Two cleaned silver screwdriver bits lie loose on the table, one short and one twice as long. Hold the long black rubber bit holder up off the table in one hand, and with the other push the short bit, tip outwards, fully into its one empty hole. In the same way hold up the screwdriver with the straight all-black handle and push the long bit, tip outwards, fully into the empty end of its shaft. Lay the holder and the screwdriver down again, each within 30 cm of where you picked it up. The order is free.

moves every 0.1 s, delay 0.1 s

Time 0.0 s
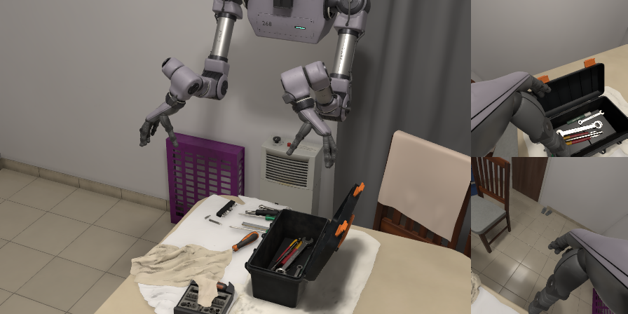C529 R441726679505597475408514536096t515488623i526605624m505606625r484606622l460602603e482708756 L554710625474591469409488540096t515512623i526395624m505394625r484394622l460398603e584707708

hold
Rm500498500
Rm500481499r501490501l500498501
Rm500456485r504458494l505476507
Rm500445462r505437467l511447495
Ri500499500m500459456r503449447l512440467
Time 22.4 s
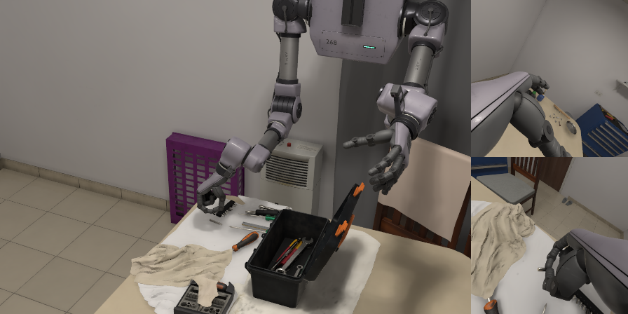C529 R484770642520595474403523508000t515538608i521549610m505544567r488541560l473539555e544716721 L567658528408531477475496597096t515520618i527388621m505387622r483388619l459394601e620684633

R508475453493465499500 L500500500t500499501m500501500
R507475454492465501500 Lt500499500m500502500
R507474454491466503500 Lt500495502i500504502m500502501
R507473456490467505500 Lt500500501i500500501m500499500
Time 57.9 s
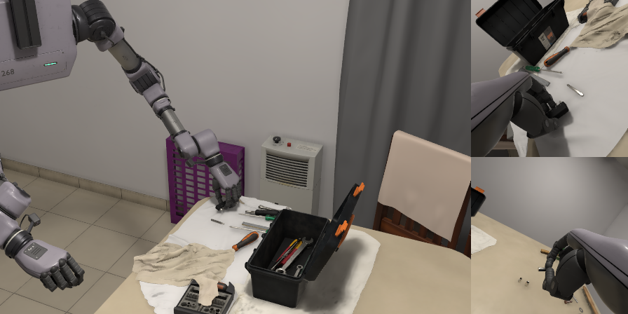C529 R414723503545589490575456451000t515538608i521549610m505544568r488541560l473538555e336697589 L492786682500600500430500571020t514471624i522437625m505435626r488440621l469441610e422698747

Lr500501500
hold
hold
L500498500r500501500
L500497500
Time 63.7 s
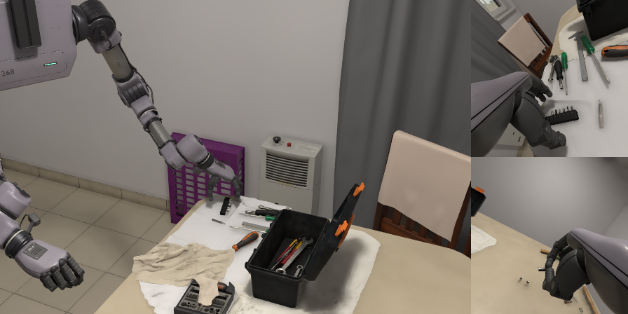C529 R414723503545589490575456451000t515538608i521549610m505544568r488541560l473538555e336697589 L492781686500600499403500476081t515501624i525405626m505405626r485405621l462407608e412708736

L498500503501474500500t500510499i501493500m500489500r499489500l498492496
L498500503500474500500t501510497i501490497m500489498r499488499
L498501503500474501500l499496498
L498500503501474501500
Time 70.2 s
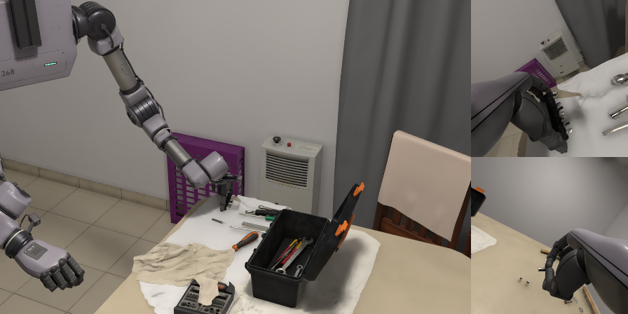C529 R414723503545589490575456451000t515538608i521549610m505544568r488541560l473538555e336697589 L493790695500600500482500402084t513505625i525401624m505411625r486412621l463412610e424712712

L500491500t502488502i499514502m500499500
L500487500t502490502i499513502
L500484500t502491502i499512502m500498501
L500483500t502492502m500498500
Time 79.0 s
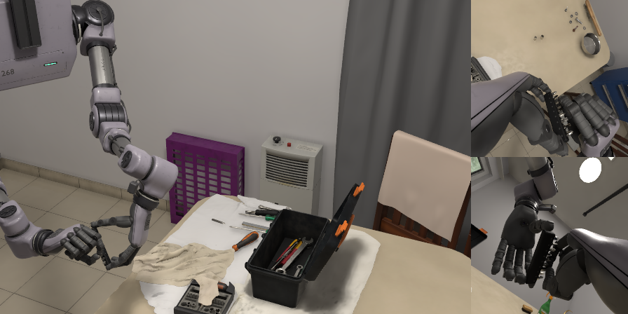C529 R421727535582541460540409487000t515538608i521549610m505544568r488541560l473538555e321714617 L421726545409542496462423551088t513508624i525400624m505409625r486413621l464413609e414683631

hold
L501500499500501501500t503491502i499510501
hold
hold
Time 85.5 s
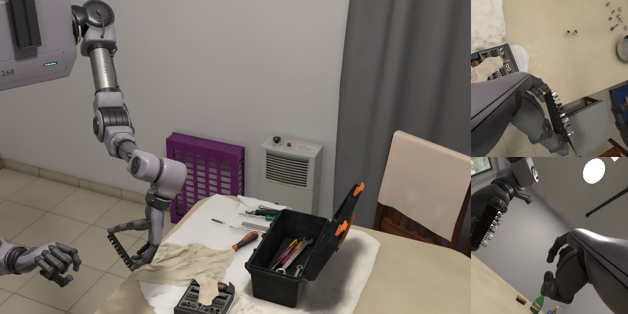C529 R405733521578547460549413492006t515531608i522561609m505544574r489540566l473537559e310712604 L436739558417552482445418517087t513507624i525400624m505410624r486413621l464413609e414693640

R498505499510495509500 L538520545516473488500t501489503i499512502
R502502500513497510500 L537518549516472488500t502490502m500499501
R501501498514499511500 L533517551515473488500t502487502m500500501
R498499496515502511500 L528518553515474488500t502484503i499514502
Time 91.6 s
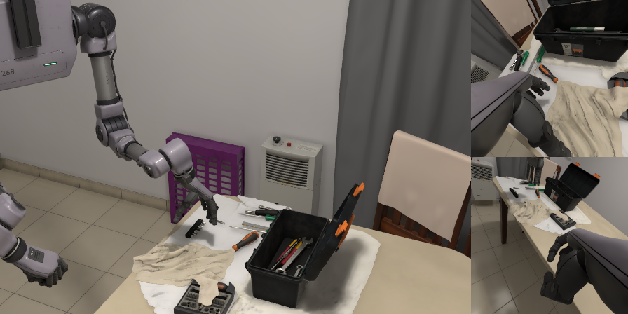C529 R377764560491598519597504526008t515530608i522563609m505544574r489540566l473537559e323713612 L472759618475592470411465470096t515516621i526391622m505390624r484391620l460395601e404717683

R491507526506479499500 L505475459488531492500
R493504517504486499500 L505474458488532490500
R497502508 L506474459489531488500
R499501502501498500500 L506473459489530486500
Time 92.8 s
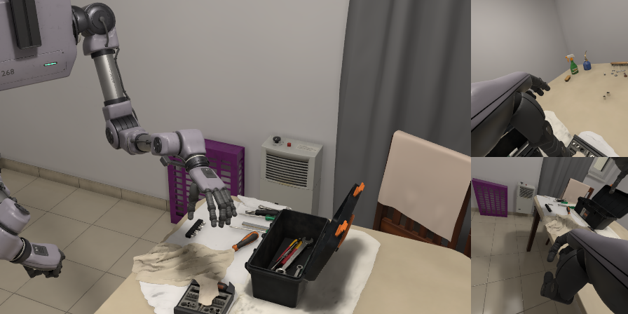C529 R374766568488597523588500547008t515530608i522563609m505544574r489540566l473537559e324713613 L481724570499589454444538574096t515516621i526391622m505390624r484391620l460395601e416710668

L502494493497503495500
hold
hold
hold
L500500500500500500500
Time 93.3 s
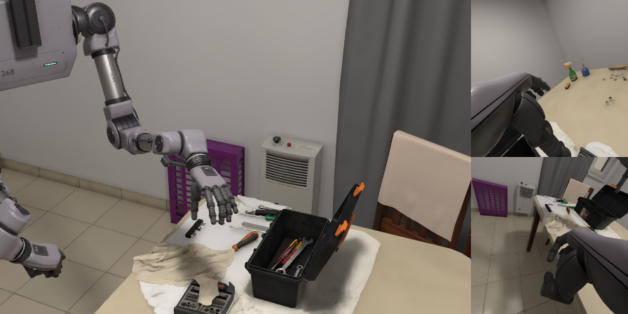C529 R374766568488597523588500547008t515530608i522563609m505544574r489540566l473537559e324713613 L482723568501587452448542574096t515516621i526391622m505390624r484391620l460395601e416710667

L500500500
B501505504
B502514512
B502525521
B503535530
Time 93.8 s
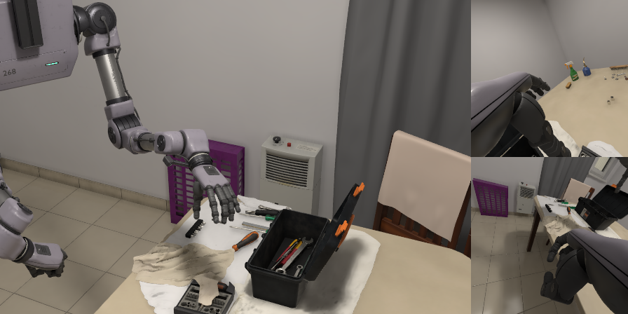C529 R379766570487597522587500549008t515530608i522563609m505544574r489540566l473537559e331713615 L487723573503587452446542573096t515516621i526391622m505390624r484391620l460395601e421710672

B504545537
B504552543
B504557548
R500500502 B504561551
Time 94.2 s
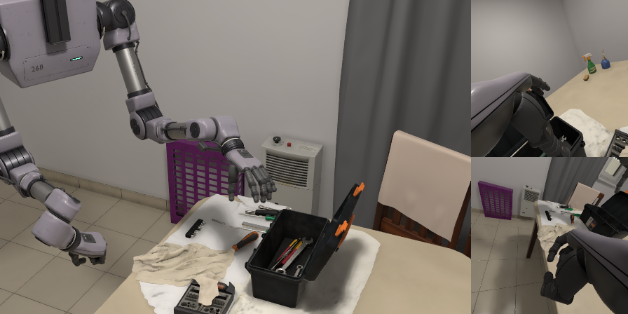C529 R410766586485597521581500559008t515530608i522563609m505544574r489540566l473537559e357713625 L517722601508587452438542566096t515516621i526391622m505390624r484391620l460395601e440710693

B505566555
B505568556
B504567556
B504565555
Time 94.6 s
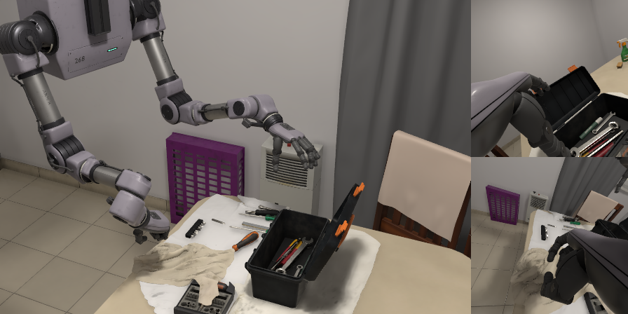C529 R449766613482597518570500571008t515530608i522563609m505544574r489540566l473537559e390713643 L551722646516587454428542555096t515516621i526391622m505390624r484391620l460395601e460710725

B504563553
B504558549
B504550542
B504543536
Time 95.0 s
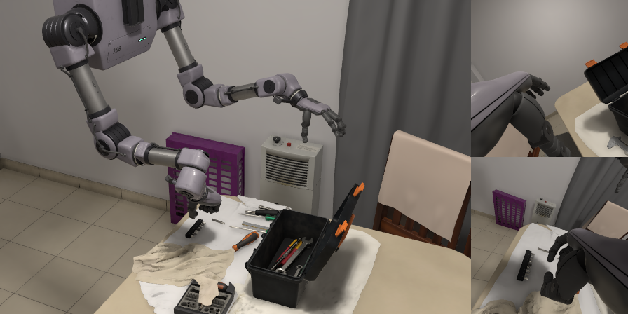C529 R480766645479597515558500582008t515530608i522563609m505544574r489540566l473537559e416713664 L576722693523587457420542543096t515516621i526391622m505390624r484391620l460395601e473710755

B503535530
B503526523
B502516513
hold
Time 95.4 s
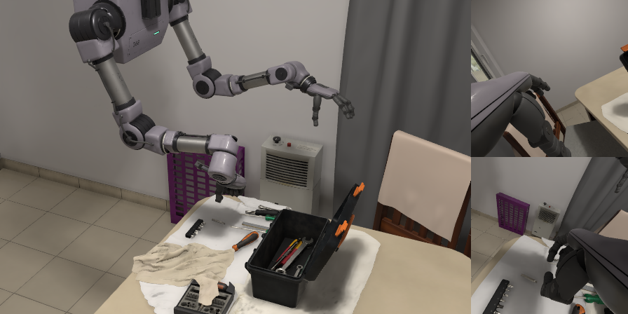C529 R494766663478597513551500586008t515530608i522563609m505544574r489540566l473537559e427713675 L586723719526587459417542537096t515516621i526391622m505390624r484391620l460395601e478710769

R499500498
hold
hold
hold
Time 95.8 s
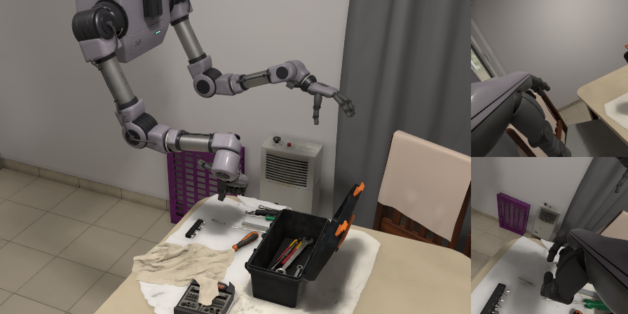C529 R494766662478597513551500586008t515530608i522563609m505544574r489540566l473537559e427713675 L586723719526587459417542537096t515516621i526391622m505390624r484391620l460395601e478710769

hold
hold
R501509501
R502519502499499500500
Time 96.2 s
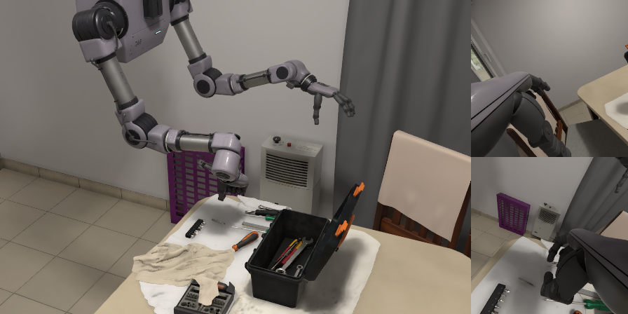C529 R494766663478597513551500586008t515530608i522563609m505544574r489540566l473537559e427713675 L586723719527587459417542537096t515516621i526391622m505390624r484391620l460395601e478710769

R502528502
R501533501
R498530498500501500500
R497523497501501500500
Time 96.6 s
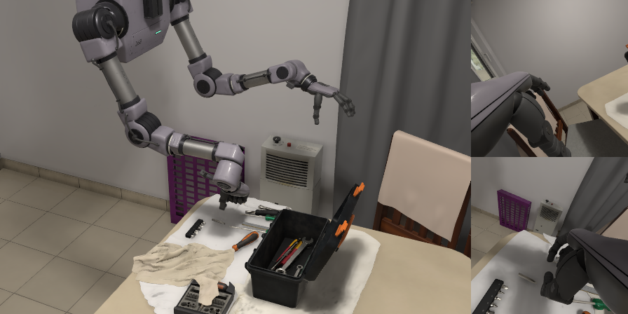C529 R494779663477597512550501586008t515530608i522563609m505544574r489540566l473537559e430711674 L586723719527588460417542536096t515516621i526391622m505390624r484391620l460395601e478710769

R498513498
hold
hold
R497503501
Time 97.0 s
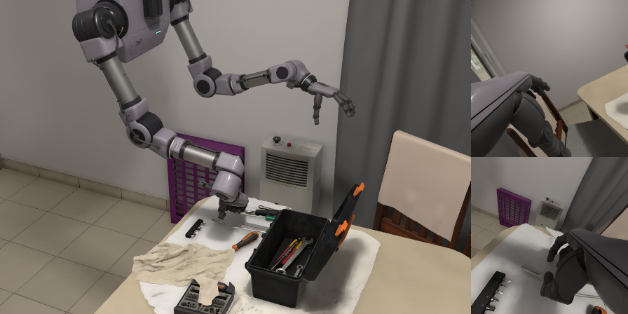C529 R494784663477596513551500586008t515530608i522563609m505544574r489540566l473537559e431711672 L586723719527588460417542536096t515516621i526391622m505390624r484391620l460395601e478710769

R495508503
R492514505500501500500
R491517507
R491517506
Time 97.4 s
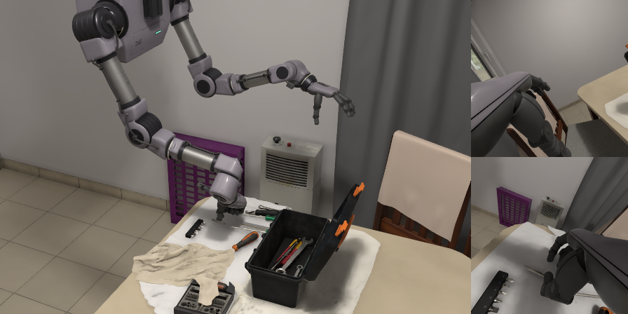C529 R491788664477596514551500586008t515530608i522563609m505544574r489540566l473537559e429712673 L586723719527588460417542537096t515516621i526391622m505390624r484391620l460395601e478710769

R494514505
R497510502
R499508501
R500505500
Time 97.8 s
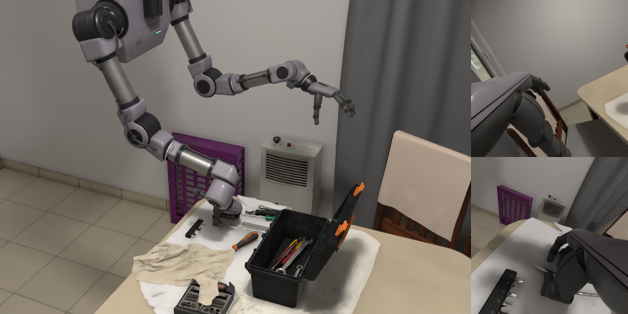C529 R489794666478596514551500586008t515530608i522563609m505544574r489540566l473537559e429712674 L586723719527588460417542537096t515516621i526391622m505390624r484391620l460395601e478710769

R500503500
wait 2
Rt500502500i500499500
Rt500505500i499496500
hold
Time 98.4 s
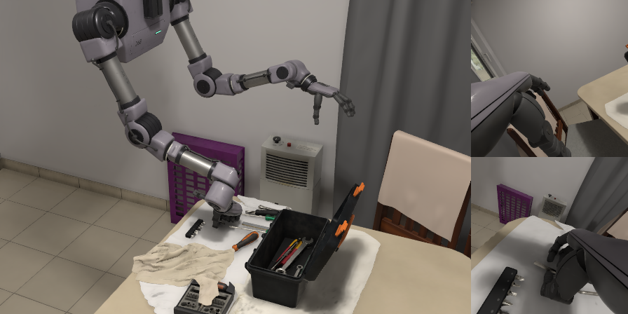C529 R489795666478597513551500586007t515531608i522563609m505544574r489540566l473537559e430712673 L586723719527588460417542537096t515516621i526391622m505390624r484391620l460395601e478710769

R500500500500501500500i499496500
Ri499496500
Rt500502500i499496500
Rt500502500i499496500
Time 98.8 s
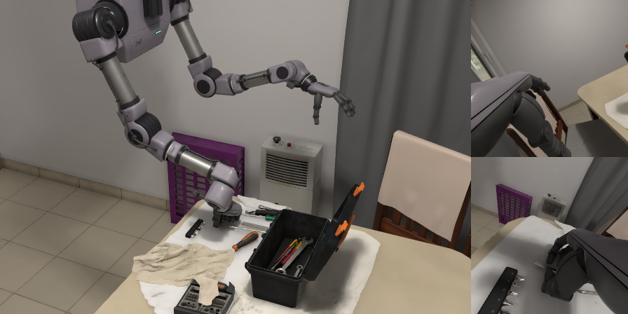C529 R489795666478597514552500585001t515535608i522557609m505544574r489540566l473537559e429712673 L586723719527588459417542537096t515516621i526391622m505390624r484391620l460395601e478710769

Rt500503500i499495500
Rt500504500
Ri499495500
Rt501501499i500498499
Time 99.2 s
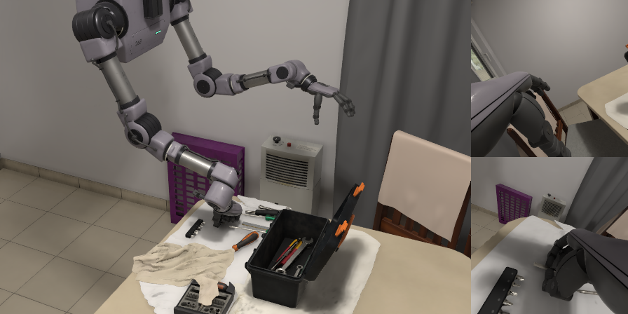C529 R489795666478597514552500585000t515537609i521553610m505544574r489540566l473537559e429712673 L586723719527587459417542537096t515516621i526391622m505390624r484391620l460395601e478710769

Rt501504498i500495497m500500498r500500497l500500498
Rt501505498m500500497
Rm500500497r500500497l500500497
Rm500500497r500500497
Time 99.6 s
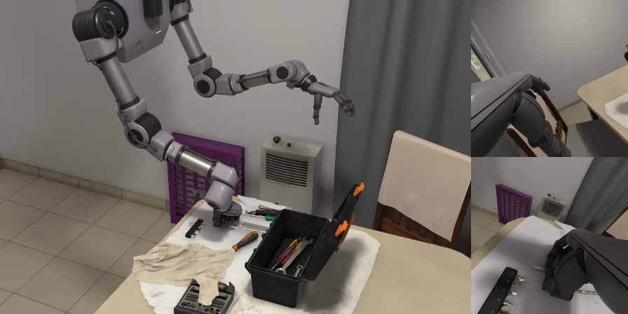C529 R489795666478597514552500585000t515537608i521552610m505544572r489540563l473538557e429712673 L586723719527587459417542537096t515516621i526391622m505390624r484391620l460395601e478710769

Rm500500497r500500497l500500498
Rm500500497r500500497l500500498
hold
Rm500500497r500501498l500501498 Lt500499501i500501501r500502501
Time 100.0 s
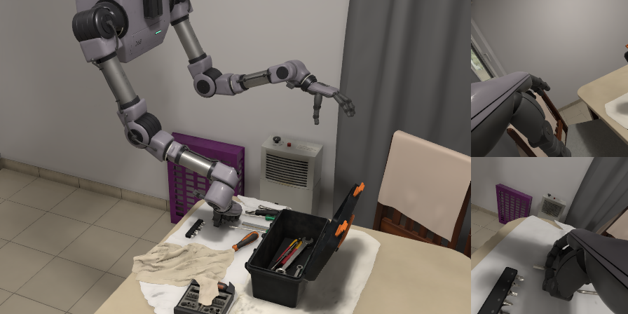C529 R489795666478597514552500585000t515537608i521552610m505544568r489540560l473538554e429712673 L586723719527587459417542537096t515516621i526391622m505390624r484391620l460395601e478710769

Lt500498501i500502501m500501500r502522502l502509504
Lt500497502i500503502m500502501r505553489l508536506
Rm500501498r500501499l500501499 Lm500503501r505564458l513562485
Lr503543448l511554460
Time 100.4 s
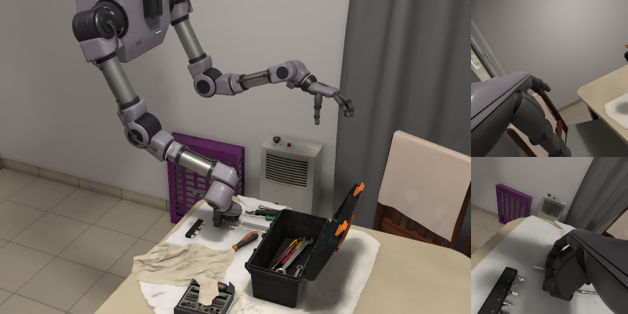C529 R489795666478597514552500585000t515537608i521552610m505544565r488541558l473539553e429712673 L586723719527587459417542536096t515514623i526393624m505392625r488445606l468434606e478710769

Lr501516463l505528455
Lr500502486l501506475
Lr500500494
Lr500499496l500500497
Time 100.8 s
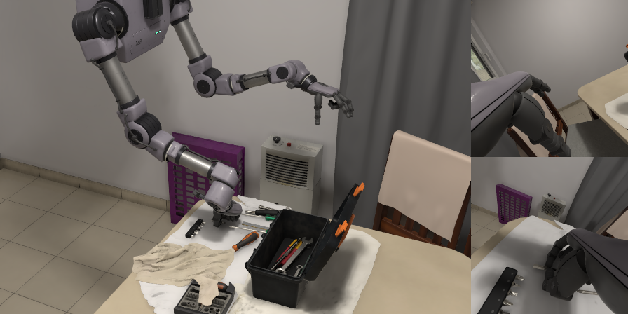C529 R489795666478597514552500585000t515537608i521552610m505545564r488542558l472539552e429712673 L586723719527587460417542536096t515512623i526394624m505393625r489461569l473463563e478710769

Ll500499497
hold
Rt501504498i500496498
Ri500497498m500499502r500500501
Ri500496498l500500501 L499501501t500493501i499506501m500503500
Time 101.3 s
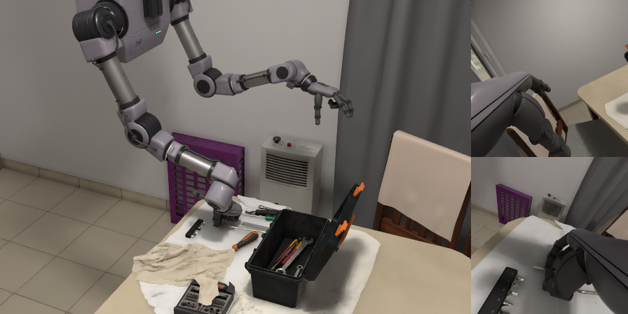C529 R489795666478597514552500585000t515537608i521552610m505545564r488542558l472539552e429712673 L586723719527587459417542537096t515513623i526394624m505393625r489460566l473462560e478710769

R500499500t501505498i500495497m500500501 L496506503502503500500t500490501i499509501m500507500
R500497500t501504499i500496498 L492513505504506501500t500488501i499511501m500510500
R500494500r500500499l500500499 L486522509507510501500t500489500i499510500m500511500
R500491500t501504498 L479530513510515501500t500489500i499510500m500510500
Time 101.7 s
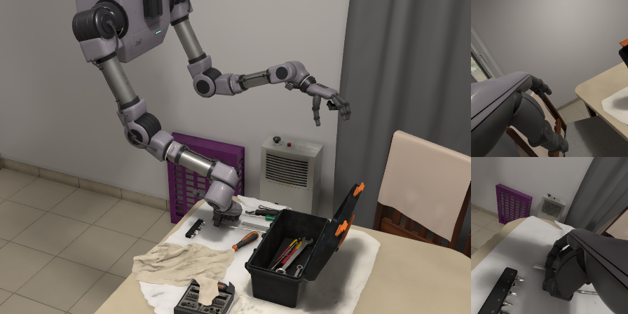C529 R489794666478597514552500585000t515537608i521552610m505544565r488542559l472539553e429712674 L583727721523589462419540543083t515501624i525405625m505402625r489460566l473462560e477711773

R500485500 L473535516511519502500t500489500i499511500m500510500
R502478497499500500500 L469537518511522502500t500489500i499511500m500511500
R508470489498502499500 L465537520510525501500t500489500i499511500m500511500
R513466481497504498500t501505498i500495497m500500499 L463533520508526500500t500489500i499511500m500511500
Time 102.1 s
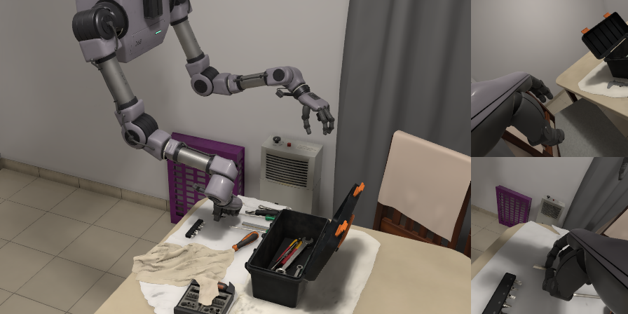C529 R490786665478597513553501585000t515537608i521552610m505544565r488542558l472539552e426713675 L570743728512595472436529571055t515487624i524419625m505415625r489460566l473462560e473713784

R519463472496506497500t501506497i500494496r500501499l500501499 L461530520507527499500t500490500i499507500m500511500
R524462466495508497500t501507497i499493496m500500498 L459528521505528498500t500498500i500505500m500510500
R527462463495509497500t501506497i500494496r500501499 L462523519503527498500t500498500i500503500m500504500
R528460462494511497500t501505498i500495497 L465518518501525498500t500501500i500501500m500499500
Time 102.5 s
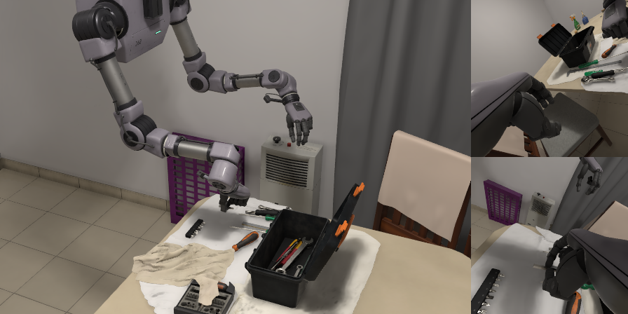C529 R499770652484598508561504579000t515538608i521552610m505544564r488543557l472540551e428711668 L553755737505597478470522593035t515478624i523428625m505429625r489460566l473462560e469714796

R528459464494513498500t501504498i500496497 L475512512500518499500t500495500i500503500m500501500r500500499l500500499
R528458466495515498500m500500501r500499501l500500501 L484507508500512500500t500499500i500501500r500500501l500501500
R528457467496516497500 L493503504t500499500i500501500m500501500r500500501
R528454467497518497500l500499501 Lt500494499i500503500m500503500r500500499l500500499
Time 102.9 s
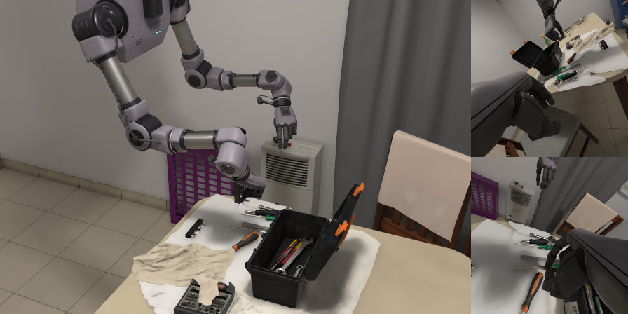C529 R511752636488599503576507564000t515537608i521552610m505544564r488542557l472540552e435706660 L543760742502597478494522597031t515476624i522430625m505429625r489460566l473463559e467714801

R527455470498521498500i500495497m500500501 L499500500t500499500i500499500m500501500r500500499l500499500
R528455472499523498500 L500500500500500500500t500501500i500499500
R530455474501525497500 L500500500r500500501l500500501
R532455476503528497500
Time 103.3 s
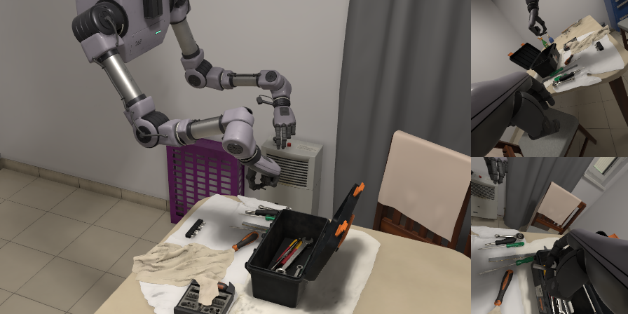C529 R524732623493600504593505537000t515537608i521552610m505544565r488542557l472539552e443699654 L543760742501597478494522597030t515475624i523430625m505431625r489460565l473462559e467714801

R534457479506531497500t501505498m500500499
R535461483507532496500t501506498i499494497r500501499l500501499
R536466488509534496500t502507497i500493496m500500498
R537470492510534496500
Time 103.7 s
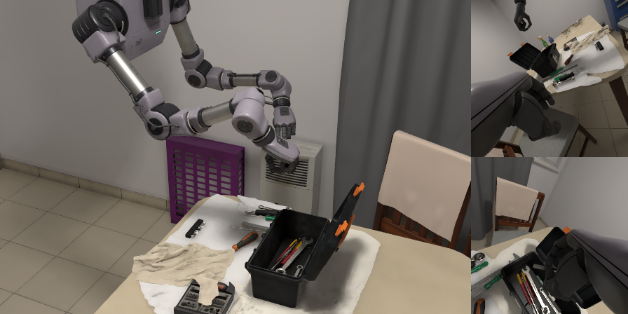C529 R539713615502599515600499491000t515538608i521552610m505544564r488543557l472540552e453691652 L543760742501597478494522597031t515476624i523430625m505431625r489460566l473462560e467714801

R538474496511533495500t502508496i500492494r500500499l500500499
R537478500511532494500
R536481504511529494500
R532483506509525494500
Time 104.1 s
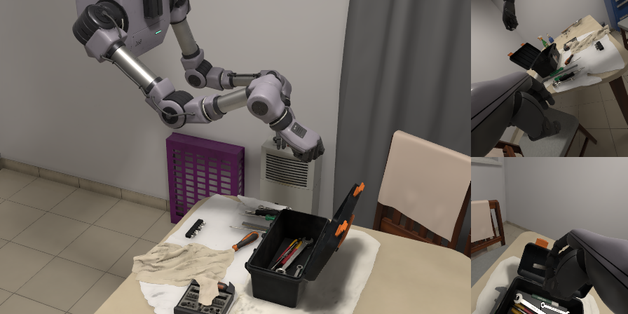C529 R556702614520594527583498445000t515538608i521552610m505544563r488543556l472540551e463683657 L543760742501597478494522597031t515476624i523430625m505431625r489460566l473462560e467714801

R524488505507519495500m500501500
R515493504504512497500
R507497502502506499500t501507496i499493495
R502499501t501505498i500495497
